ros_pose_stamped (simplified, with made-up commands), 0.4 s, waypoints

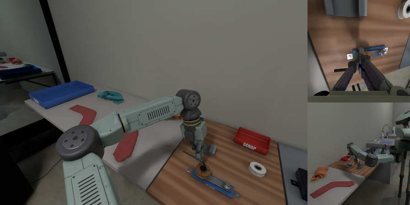R 672 -80 74, -13 -28 -95, -41 -86 31, 0. Base. Camera 246 19 524, 87 18 -46, 20 -98 0
pose: {position: {x: 0.6722, y: -0.0800, z: 0.0739}, orientation: {x: 0.963, y: -0.217, z: -0.035, w: 0.155}}
gripper: {position: 0.0000}
base: {forward: 0.0000, left: 0.0000, turn_left: 0.000}

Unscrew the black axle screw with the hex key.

pose: {position: {x: 0.5964, y: -0.0779, z: 0.0740}, orientation: {x: 0.954, y: -0.255, z: -0.039, w: 0.151}}
